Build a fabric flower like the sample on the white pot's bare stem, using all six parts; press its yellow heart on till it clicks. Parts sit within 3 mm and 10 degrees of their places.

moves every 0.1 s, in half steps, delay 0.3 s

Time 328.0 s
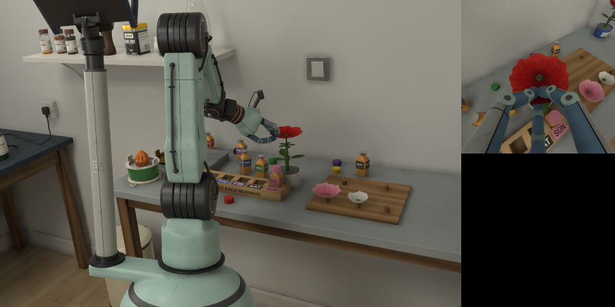C522 R524627608573558536511543410001t500494646i507504646m491505647e467534520

Rt500503499i495498498m506497497
Rt500497499i501501499m501500498
R498500499t500490500i507504500m495503499
Rt500488500i509506500m493504500
Rt500489501i509506501m493504501
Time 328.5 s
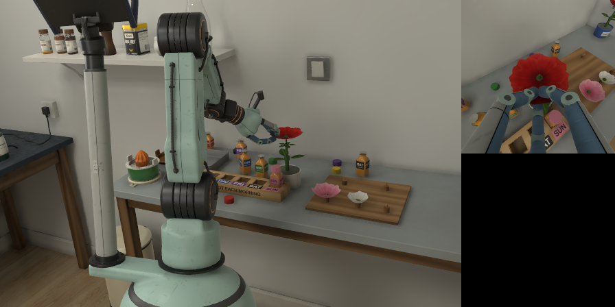C522 R524628608573558536511543410001t500493646i507504646m491505647e468534521

Rt500495501i505503501m496502501
Rt500499500i502501500m499501500
hold
R498500499
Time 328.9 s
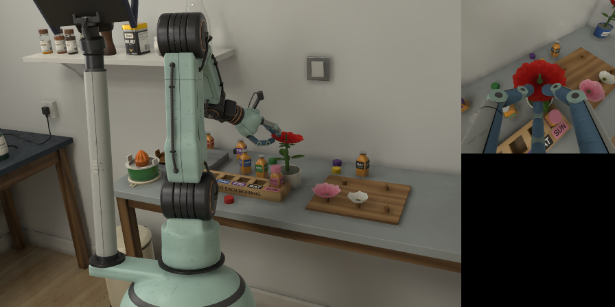C522 R524628608573558536511543410019t500482647i515509646m485509647e468534520

R497500497
R491502495
R484506491
R474504488
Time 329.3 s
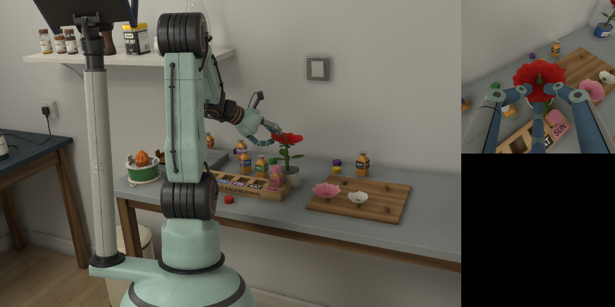C522 R524628608573558536511543410022t500481647i517509646m484510647e468534520

R467500484
R462494480
R458484479
R465482483
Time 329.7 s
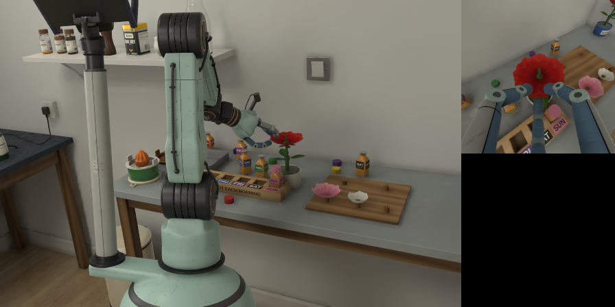C522 R520628606573558536511543410022t500481647i517510646m484510647e468534519

hold
hold
hold
R500500500
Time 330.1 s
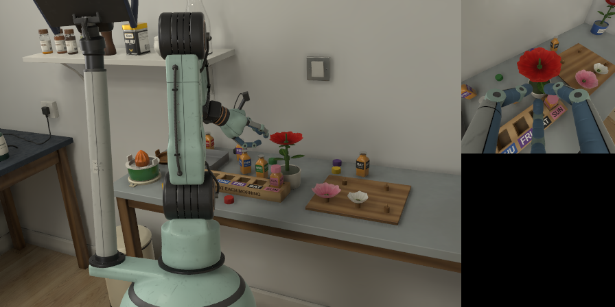C522 R512626602573557536511543410022t500481647i517510646m484510647e468534513

R503500497
R522502482
R542504464501504502500
R550506456503518505500
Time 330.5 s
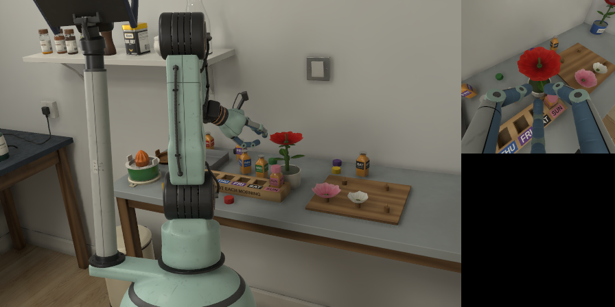C522 R512626602573558536511543410022t500481647i517510646m484510647e468534513

R552512457502530509500
R553520461499534510500
R551528461499534512500
R549534462497536512500
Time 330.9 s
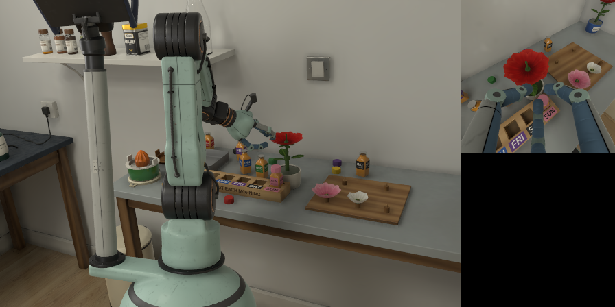C522 R519626595574559533505544410022t500481647i517510646m484510647e466533509

R544542465495534511500
R541548468494534513500
R538550471494534513500
R534552477495530511500
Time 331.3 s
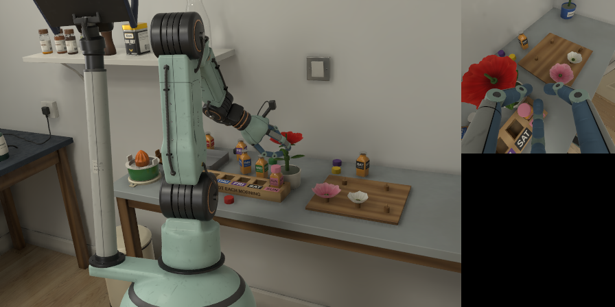C522 R530632586574565513478542412022t500481647i517510646m484510647e466534515

R530550482497526510500
R525544486498514506500
R520538489
R510524495500500500500
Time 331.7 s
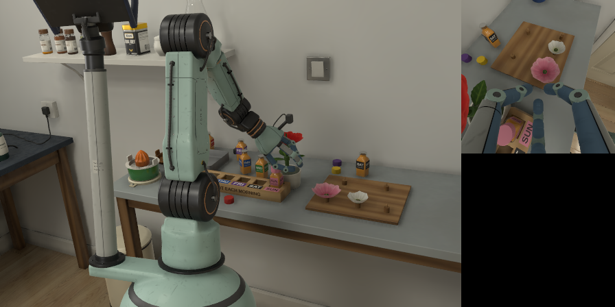C522 R538644579569572493454536419022t500481647i517510646m484510647e470536528

hold
hold
hold
R514516496
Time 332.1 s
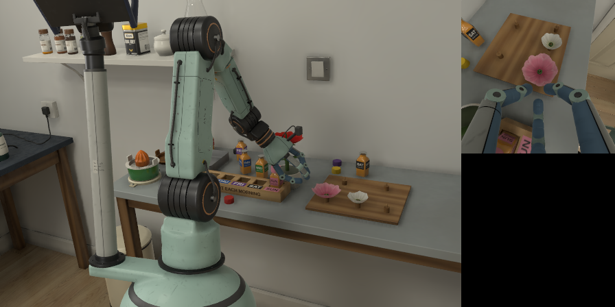C522 R542652577566574488448534422022t500481647i517510646m484510647e474538536

R526530491
R530536490499502502500
R528530491
R522524496
